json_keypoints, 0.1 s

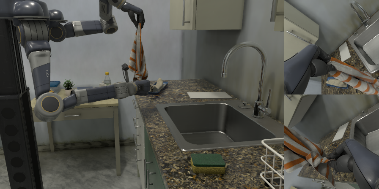R 525 -7 1055, 0 99 -17, 100 -1 0, 0, tips 13 47 123, 23 51 126, 2 48 125, -13 47 122, -28 49 109. L 523 40 1334, 21 20 -96, -98 0 -21, 0, tips 13 -48 124, 22 -52 126, 3 -52 127, -12 -47 122, -28 -49 109. Base. Camera 380 -1194 1334, 12 95 -27, 99 -13 -1
{"right": {"points": [524.1, -125.2, 1075.7, 514.7, -6.9, 1055.1, 534.7, -7.0, 1055.1], "thumb": [13.5, 46.7, 123.5], "index": [23.1, 50.7, 125.9], "middle": [2.0, 47.7, 125.5], "ring": [-12.8, 47.3, 121.9], "little": [-27.7, 48.5, 109.5]}, "left": {"points": [498.8, 16.2, 1448.5, 513.7, 40.4, 1331.5, 533.2, 40.4, 1335.7], "thumb": [13.0, -47.8, 124.1], "index": [22.0, -52.4, 126.3], "middle": [2.5, -52.4, 127.0], "ring": [-12.2, -46.7, 121.5], "little": [-27.9, -48.9, 108.7]}, "base": [0.0, 0.0, 0.000]}

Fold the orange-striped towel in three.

{"right": {"points": [524.0, -125.2, 1075.5, 514.7, -6.9, 1055.1, 534.7, -7.0, 1055.1], "thumb": [16.5, 47.7, 120.5], "index": [21.1, 50.7, 123.9], "middle": [3.0, 54.7, 125.5], "ring": [-12.8, 53.3, 120.9], "little": [-28.7, 57.5, 109.5]}, "left": {"points": [498.9, 16.1, 1448.7, 513.6, 40.5, 1331.7, 533.2, 40.4, 1335.8], "thumb": [20.0, -81.4, 105.3], "index": [18.7, -28.7, 114.8], "middle": [4.5, -39.1, 119.6]}}
